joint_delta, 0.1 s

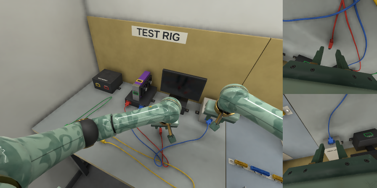R joints 77 18 -82 73 81 -88 84, 614 -92 118, 36 0 -93, 1 100 1, 36. L joints 49 16 -57 89 64 -118 114, 526 113 53, 30 14 -94, -39 92 1, 38. Torso joints 354. Base. Head 25 41. Camera 137 36 598, 68 32 -66, 43 -90 0

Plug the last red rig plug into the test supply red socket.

R500500500500500499501500 L490514505517490525494500 B500500500
